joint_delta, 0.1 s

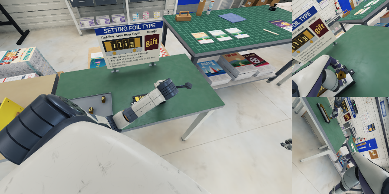R joints -5 55 15 124 74 -67 -47, 469 -340 209, 41 -12 -91, 48 87 10, 96, tips 15 -12 123, 21 106 124, 4 106 125, -13 107 122, -28 104 102. L joints 14 14 -23 114 -17 -99 63, 524 220 90, 12 -2 -99, -72 -69 -7, 18, tips 14 -28 124, 24 -61 126, 6 -62 125, -10 -42 56, -22 -42 51. Torso joints 797. Base. Head 37 54. Camera 108 44 649, 47 36 -81, 60 -80 0

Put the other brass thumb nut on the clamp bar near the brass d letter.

R500500501501500500500500t500500500i500500500 L513480504468484433503486t502478493i498512496m500510496r500500500l500500500 B500500500 E501499
